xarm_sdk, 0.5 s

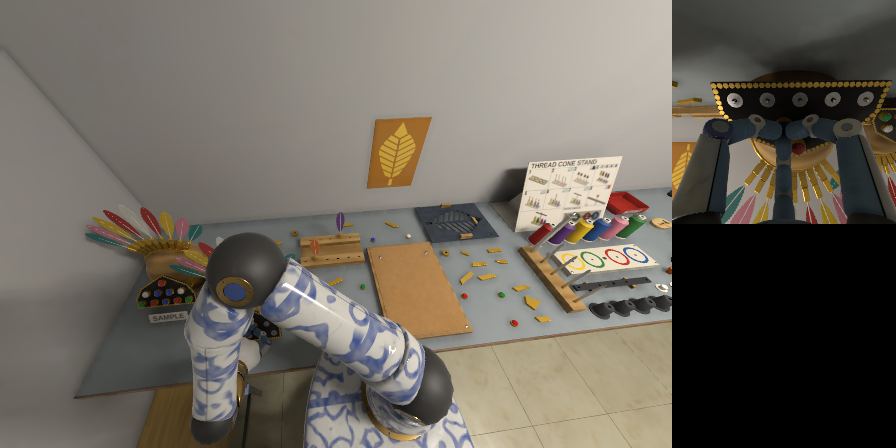R 253 359 925, 79 1 -61, 31 86 40, 6, tips 0 -11 132, 10 5 131, -9 5 132. Base. Camera 18 143 1609, 67 -7 -74, -11 -99 0
arm.set_servo_cartesian([253.0, 359.0, 924.8, 146.4, 42.9, 136.2])
arm.set_gripper_position(33)
arm.move_thumb(0.0, -11.5, 131.9)
arm.move_index(9.6, 5.4, 131.4)
arm.move_middle(-8.7, 4.6, 131.5)
base.move(0.0, 0.0, 0.0)

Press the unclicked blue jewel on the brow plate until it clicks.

arm.set_servo_cartesian([268.6, 358.2, 912.3, 146.5, 42.9, 136.1])
arm.set_gripper_position(63)
arm.move_thumb(0.0, -12.3, 132.6)
arm.move_index(11.3, 6.6, 132.5)
arm.move_middle(-11.0, 6.7, 133.1)
base.move(-0.4, 0.0, 0.1)
